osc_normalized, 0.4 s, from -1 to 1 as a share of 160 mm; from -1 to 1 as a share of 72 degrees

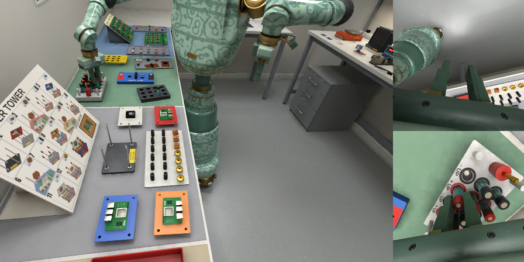R 502 -322 937, 0 0 -100, 100 -5 0, 17. L 292 391 1125, 0 -1 -100, 98 19 0, 28. Base. Camera 1085 573 1488, -67 -35 -65, -53 84 9

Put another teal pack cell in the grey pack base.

[-0.003, 0.003, -0.057, 0.000, 0.000, 0.000, 0.84, 0.000, 0.000, 0.000, 0.000, 0.000, 0.000, 0.50, 0.000, 0.000, 0.000]
